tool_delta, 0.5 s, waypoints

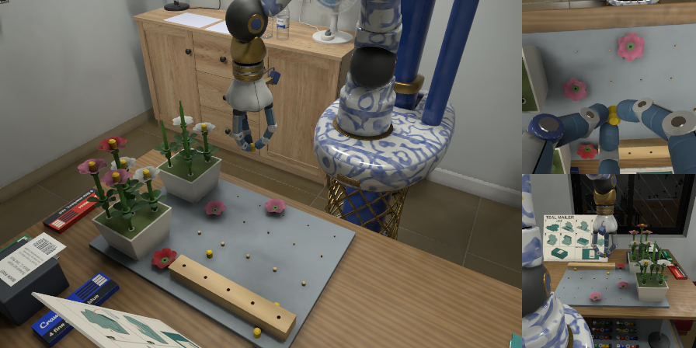R -25 431 692, 0 100 0, 42 0 -91, 9, tips 0 -9 147, 14 8 147, -11 6 147. Base. Camera 1426, 0 60 80, 100 1 0

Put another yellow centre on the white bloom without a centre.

R450399450501500510491t500503499i496499499m503498498
